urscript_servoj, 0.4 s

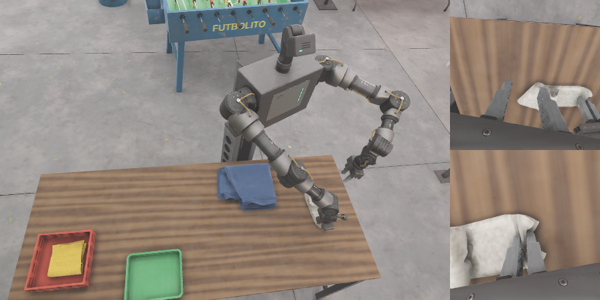R joints 67 -10 -115 28 -45 19 72, 601 25 817, 2 33 -95, 92 -38 -11, 8. L joints 84 34 -104 100 -69 -1 29, 487 221 960, -8 -12 -99, 82 -58 1, 39. Torso joints 869. Base. Camera 717 -806 2239, -44 36 -82, 55 83 8
servoj([1.1720, -0.1831, -2.0158, 0.4859, -0.7880, 0.3301, 1.2621]) # right
rq_move(238) # right
servoj([1.4638, 0.5972, -1.8142, 1.7421, -1.2113, -0.0178, 0.5125]) # left
rq_move(164) # left
set_torso([0.869])
set_base([0.000, 0.000, 0.0000])

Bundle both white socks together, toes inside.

servoj([1.2332, -0.0479, -1.8789, 0.8801, -0.8417, 0.0257, 1.3514]) # right
servoj([1.4641, 0.5985, -1.8141, 1.7435, -1.2112, -0.0181, 0.5125]) # left
set_base([0.000, 0.000, 0.0004])
